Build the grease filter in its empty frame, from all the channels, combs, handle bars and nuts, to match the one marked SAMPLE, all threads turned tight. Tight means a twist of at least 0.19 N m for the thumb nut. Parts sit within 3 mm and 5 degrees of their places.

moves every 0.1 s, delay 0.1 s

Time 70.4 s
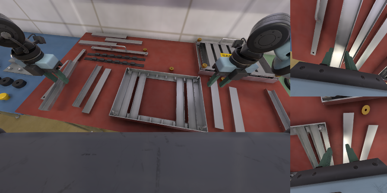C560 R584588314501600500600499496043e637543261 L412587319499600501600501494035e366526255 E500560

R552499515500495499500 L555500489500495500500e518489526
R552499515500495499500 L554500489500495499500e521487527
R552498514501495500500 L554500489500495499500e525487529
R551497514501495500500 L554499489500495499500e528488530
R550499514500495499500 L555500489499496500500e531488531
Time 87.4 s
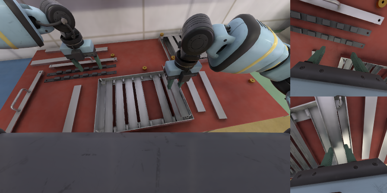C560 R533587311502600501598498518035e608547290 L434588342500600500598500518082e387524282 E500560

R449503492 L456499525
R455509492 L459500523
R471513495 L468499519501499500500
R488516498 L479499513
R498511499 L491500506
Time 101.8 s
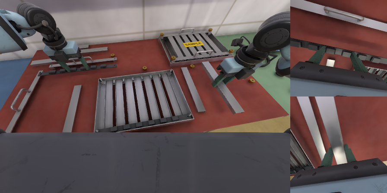C560 R586587314501600501599499517036e638545259 L420588342500600502599500516079e379526275 E500560

L554497496
L555499497
R500500500 L555501496
L554500496
L555499496
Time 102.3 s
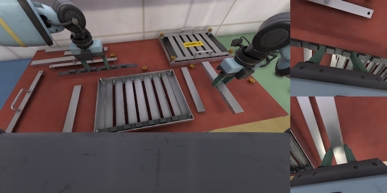C560 R586587314501600501599499517036e638545259 L449587340499600501599501516079e392522285 E500560

L555499496e535496519
L555500496e540495519
L554500497e539497516
L553500496500500499500e541499515
L549500496
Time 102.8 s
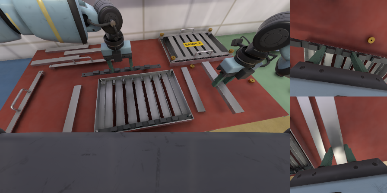C560 R586587314501600501598499517036e638545259 L481588337500600501599500516079e416521297 E500560

L538501498
L524504499
L511503499
hold
hold
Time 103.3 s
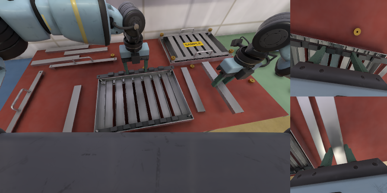C560 R586587314501600501598499517036e638545259 L493589336500600501599500516079e426522299 E500560

hold
hold
L500502499
L501504499
L501505499500500501500
L500506499
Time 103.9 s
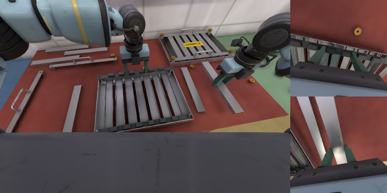C560 R586587314501600501598499517036e638545259 L494590336500600501599500516079e426522299 E500560

L500507499
L500508500
L500509500
L500509500
L500506500
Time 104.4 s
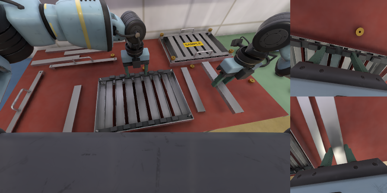C560 R586587314501600501599499517036e638545259 L493595336499600501599501516079e426524300 E500560

hold
hold
hold
L500502500
L500505500
L500507499
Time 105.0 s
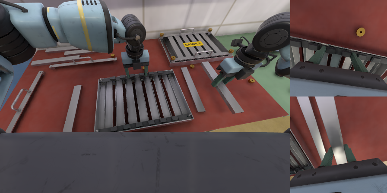C560 R586587314501600501598499517036e638545259 L493597336499600501599501516079e427525300 E500560

L500506500500500500510
L500503500500500500509
hold
hold
R498499500 L500499500
R491499502500498500500 L500491500
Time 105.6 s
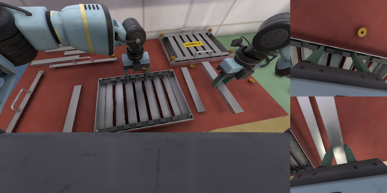C560 R586587314501600501598499517036e638545259 L494599336499600501599501516088e427527300 E500560

R482499503500496500500 L498482500
R469500506500495500500e485501523 L488475501500502501497
R458500507500493500500e478500531 L476473503500506502494
R452499509500491500500 L462482505500510503500
R450499509500491500500 L452493506499512505496e471492490
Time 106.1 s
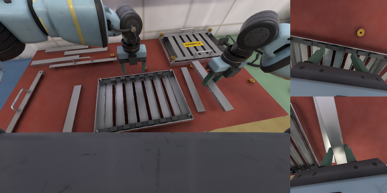C560 R573587317501600501597499525036e632545269 L488589336498600501599502512082e422522299 E500560

R450499509500492500500 L447498507499513506500
R451499509500491500500 L447498507500514506496
R450500509500491500500 L447498507501514506500
R450500509501491500500e461499526 L447499507501514505496
R450499509501491501500e461496523 L447499507500514505500
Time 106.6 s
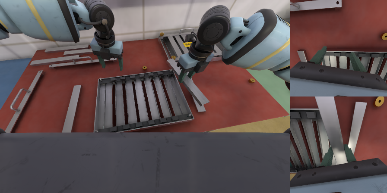C560 R546587322502600501591498541036e613547286 L461586340488599503599512488074e406519292 E500560

R450499509500491501500 L447499507501513506496
R452500508500492500500 L448499507502513506500
R456499508501493500500 L447498508502514505496
R467499506501494500500 L447498508502514505500e475498480
R478500504500496500500 L448498507502514505496
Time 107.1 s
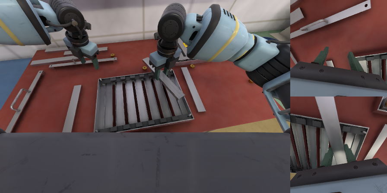C560 R520587327501600501584498554036e590546297 L432585344480598510590522463062e390520283 E500560

R490500502 L449498508502514505500
L448499508503513505496
R500499500 L448498508503513505500
L448498508503514505496
L448498509504514505500
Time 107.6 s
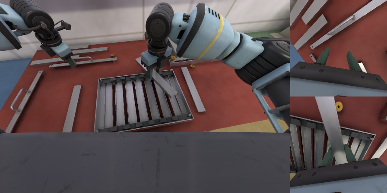C560 R514587328501600502582498557036e584546299 L401584349475595520574532441050e376523270 E500560

L449498509504514504497e484503479
L451498508504513504500
L455498508504512504500
L466500506503509503500
L477499504502506502500
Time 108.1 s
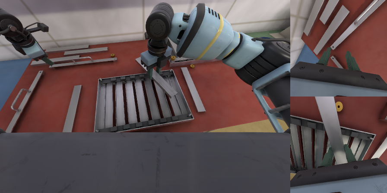C560 R514587328501600502582498557036e584546299 L377584354475591532557541429047e370525262 E500560

L488499502501503501500
L496499501501501500497
L500500500500500500497
hold
hold
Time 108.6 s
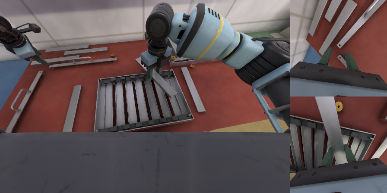C560 R514587328501600501582498557036e584546299 L371584355475590535552543426044e368526260 E500560

hold
B500501497
B499506490
B497513479
B496519468
L498500499 B496525458
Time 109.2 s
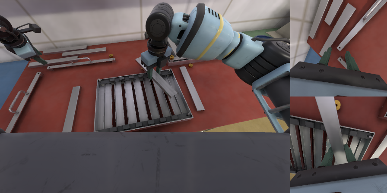C560 R514587328501600501582498557036e584546299 L371583355475590535552543426044e368526260 E500560

B495529451
B495533446
B495535443
B495535442
B495533443
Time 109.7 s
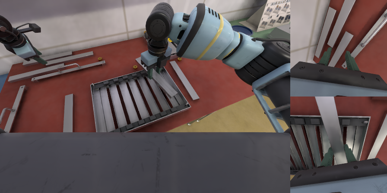C560 R514587328501600502582498557036e584546299 L371583355475590535552543426044e368526260 E500560

B495531446
B495528452
B496524461
B497518470
B498511480
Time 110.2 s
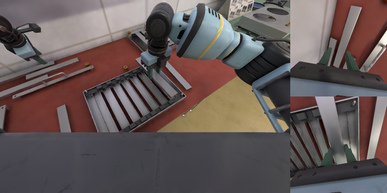C560 R514587328501600502582498557036e585546299 L371583355475590535552543426044e368526260 E500560

B499505491
hold
hold
hold
hold
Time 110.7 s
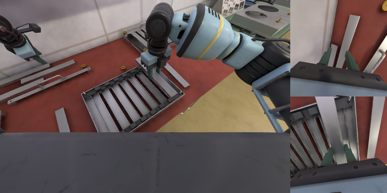C560 R514587328501600501582498557036e584546299 L371583355475590535552543426044e368526260 E500560

R500507500 L499501500
R499514501 L498501500
R499516501
R499513501
R499508500
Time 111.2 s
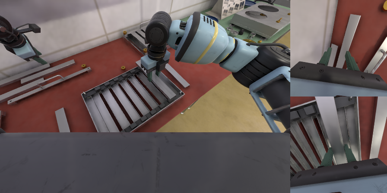C560 R514592328501600501582498557036e584548299 L370584355475590535552543426044e368527260 E500560

R500503500500499500500
hold
hold
hold
R501500498501500500500 L501506500499500499500
R502501497502500501500 L501512500497500498500
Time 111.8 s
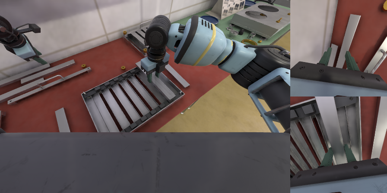C560 R514594328501600501581498558036e584550299 L370584355475590535552543426044e368527260 E500560

R501502499 L501517500495500496500
R500502500 L501519500494500495500
R500503500501500501500 L501521500493500495500
R500504499502500501500 L501521501492499494500
R502503498502500501500 L501519501491499494500
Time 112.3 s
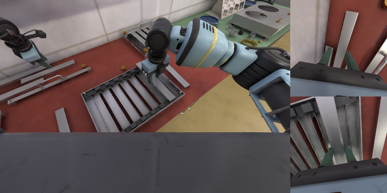C560 R514595328500600504581498558036e586551298 L371593355482595526555532423044e371529264 E500560

R503502496 L501516500491500494500
R502502497 L501513499491500493500
R501502498499499499500 L500510500491500494500
R501503499498500498500 L499508501492500495500
R501504499497500498500 L499506500493500495500
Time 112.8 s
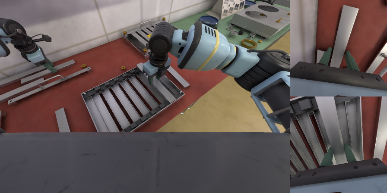C560 R515597327500600505581497558036e587552298 L371602355494600508558510419044e379534275 E500560

R500503499 L500505499495500496500
R500503500499500499500 L501503500496500497500
L501502500
hold
hold
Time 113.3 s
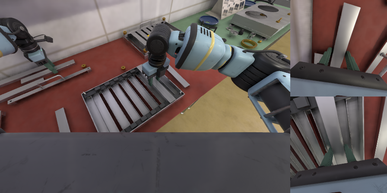C560 R515598327502600502581497558036e586552298 L371604355500600500558500419044e382536279 E500560

R500500500500500500510 L499500499500500500483
R500500500500500500504
L500500500
hold
hold
hold
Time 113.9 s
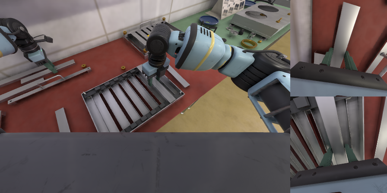C560 R515598327502600502581497558040e586552298 L371604355500600500558500419036e382536279 E500560

R500492500 L500494500506500505500
R501484501 L500486500512500509500
R504476504 L502474498516499511500
R508473507500500500503e500493501 L505466496518498512500e477479466
R515477516500501500500e507484500 L516467490514493510500
